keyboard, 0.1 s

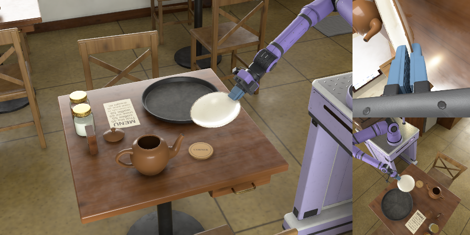R 208 932 1410, -67 61 -42, 53 79 31, 4. Camera 1798, -1 59 81, 100 2 0

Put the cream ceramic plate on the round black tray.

> a15 w19 e4 x3
